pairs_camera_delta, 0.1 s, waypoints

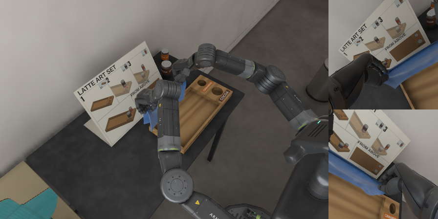R 68 -131 1097, -1 61 79, -77 -51 38, 3, tips 15 35 125, 21 53 126, 4 53 126, -12 47 121, -27 49 110. L -63 -6 1001, -1 61 79, 77 51 -38, 0, tips 17 -36 124, 21 -53 126, 3 -50 126, -12 -47 122, -28 -49 110. Base. Camera 959, 1 -61 -79

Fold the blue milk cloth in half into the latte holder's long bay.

R: position x=+50 y=+16 z=-12 grip=-3 thumb thumb_x=+1 thumb_y=+17 thumb_z=-6 index index_x=-1 index_y=-8 index_z=-3 middle middle_x=+0 middle_y=-4 middle_z=-2 ring ring_x=+0 ring_y=+0 ring_z=+0 little little_x=+0 little_y=+1 little_z=+0 | L: position x=+50 y=+16 z=-12 rotation rx=-0.1 ry=+0.0 rz=+0.0 grip=+1 thumb thumb_x=-1 thumb_y=-10 thumb_z=-3 index index_x=+0 index_y=+7 index_z=-2 middle middle_x=+0 middle_y=+3 middle_z=-2 ring ring_x=+0 ring_y=+0 ring_z=+0 little little_x=+0 little_y=-1 little_z=+0 | base forward=+0 left=-1 turn_left=+0.0
